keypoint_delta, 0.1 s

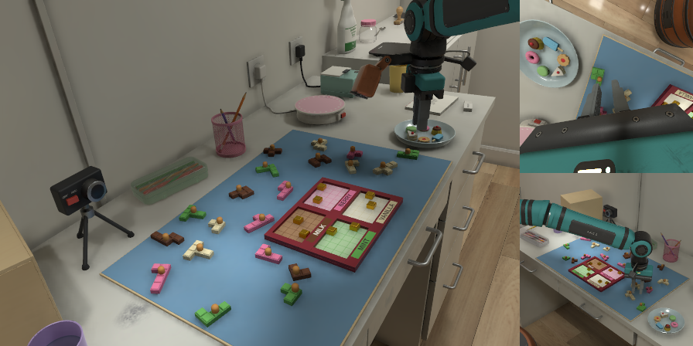R 327 420 904, 0 100 0, 1 0 -100, 20. Camera 527, -4 50 87, 100 9 0

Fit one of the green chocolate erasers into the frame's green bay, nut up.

R488543521495500499506500499
